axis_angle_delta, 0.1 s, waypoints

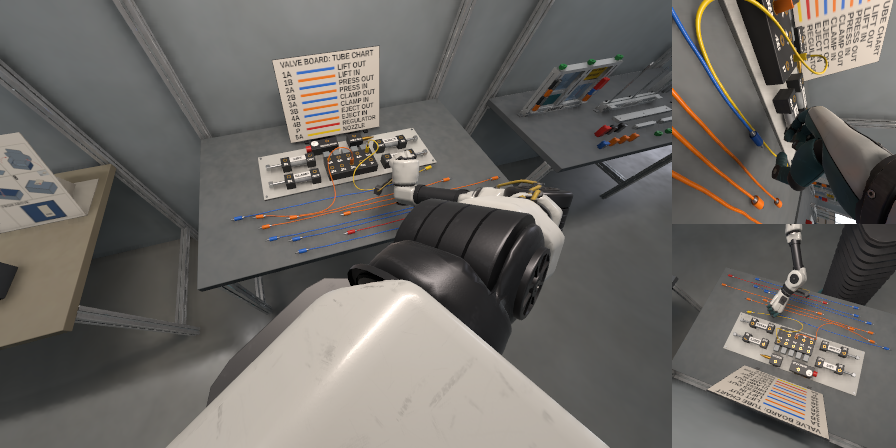R 272 -653 49, -25 -57 -78, 92 -40 0, 9, tips 17 29 107, 18 64 107, 7 43 75, -10 40 66, -22 39 59. Base. Head -45 60. Camera 41 -49 695, 35 -35 -87, -71 -71 0

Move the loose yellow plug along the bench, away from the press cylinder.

position: -0.2 -0.2 -0.1; rotation: 0.48 0.81 0.33 0.7; gripper: 1.0; thumb: 0.0 0.0 0.0; index: 0.0 0.0 0.0; middle: 0.0 0.0 0.0; ring: 0.0 0.0 0.0; little: 0.0 0.0 0.0
base: -3.0 -4.9 0.0
head: 0.3 -0.1
